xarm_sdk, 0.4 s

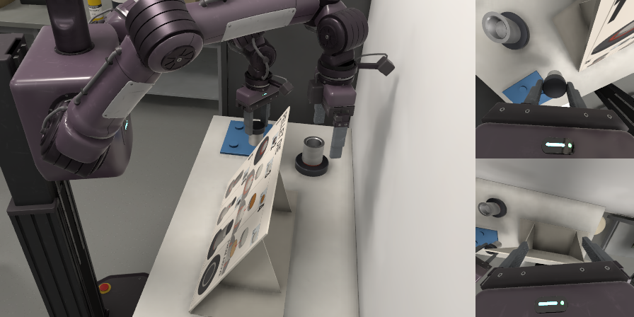R 550 -218 323, 0 0 -100, 0 -100 0, 110. L 459 78 156, 0 0 -100, -80 -60 0, 47. Base. Camera 289 -942 830, 9 79 -60, 99 -11 0
right.set_servo_cartesian([549.9, -218.2, 323.1, 180.0, 0.1, 0.0])
right.set_gripper_position(850)
left.set_servo_cartesian([459.0, 77.6, 155.8, 179.9, 0.1, -52.9])
left.set_gripper_position(367)
base.move(0.0, 0.0, 0.0)

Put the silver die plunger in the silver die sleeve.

right.set_servo_cartesian([550.0, -218.4, 323.0, 180.0, 0.1, 0.0])
left.set_servo_cartesian([561.0, 80.4, 165.5, 180.2, -0.1, -52.8])
left.set_gripper_position(275)
